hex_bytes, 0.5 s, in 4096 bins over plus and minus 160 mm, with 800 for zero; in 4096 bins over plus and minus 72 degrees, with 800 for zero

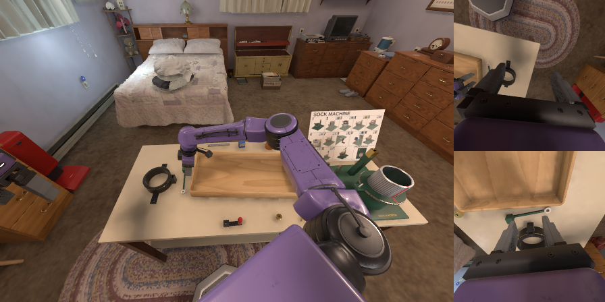R -184 594 441, -18 98 1, 9 3 -100, 52. L -471 333 167, 0 100 0, -100 0 -9, 94. Base. Head -32 47. Camera 1483, 0 73 68, 100 0 0

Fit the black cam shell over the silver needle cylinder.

5CA8738CE7E87EE83A735800800800800800800000800800800800800
